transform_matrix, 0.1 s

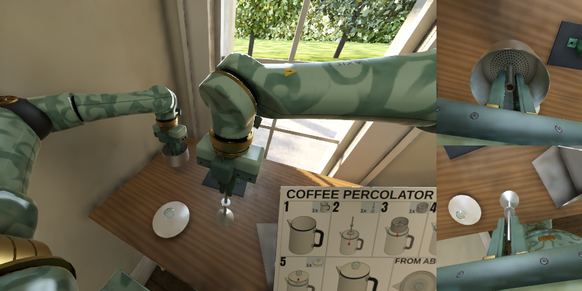R 337 96 242, 0 1 -100, 0 -100 -1, 7. L 480 365 139, 0 -1 -100, 0 -100 1, 13. Base. Camera 152 35 517, 72 32 -62, 40 -91 0
right matrix: 1.000 0.000 -0.001 0.337 0.000 -1.000 0.008 0.096 -0.001 -0.008 -1.000 0.242; gripper: 0.007
left matrix: 1.000 0.002 0.001 0.480 0.002 -1.000 -0.008 0.365 0.001 0.008 -1.000 0.139; gripper: 0.013
base: 0.000 0.000 0.000

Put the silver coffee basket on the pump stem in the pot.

right matrix: 1.000 -0.001 -0.003 0.337 -0.001 -1.000 0.006 0.079 -0.003 -0.006 -1.000 0.291; gripper: 0.000
left matrix: 1.000 0.002 -0.003 0.475 0.002 -1.000 -0.007 0.353 -0.003 0.007 -1.000 0.189; gripper: 0.000
